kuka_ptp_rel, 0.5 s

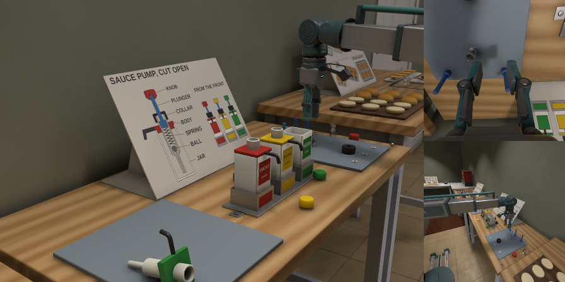R joints 15 93 132 131 0 -93 -14, 749 -182 117, 0 1 -100, 1 100 1, 36. Torso joints 639. Base. Camera 225 993 425, 57 -77 -29, -80 -59 -1

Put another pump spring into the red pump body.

PTP_REL {A1 2.19, A2 -2.54, A3 7.8, A4 7.9, A5 -0.09, A6 2.07, A7 -2.22}
